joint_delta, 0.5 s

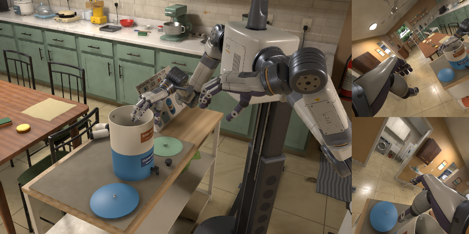R joints 17 13 -40 130 0 -73 25, 485 10 1180, 40 21 -89, 81 38 45, 96, tips 15 -13 123, 24 105 125, 6 106 126, -10 40 70, -21 38 63. L joints -3 70 53 108 115 -88 -24, 394 428 1432, 30 -28 -91, -66 63 -41, 50, tips 15 -14 125, 21 -79 125, 4 -79 125, -13 -80 121, -27 -82 110. Torso joints 922. Base. Camera 707 1023 1776, -28 -83 -49, -95 31 3

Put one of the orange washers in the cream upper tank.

R509577596493608476486462t500526502i500478501m500477500r500500496l500501496 L500500500501500500501499t500500500i500500500m500500500r500500500l500500500 B500500500
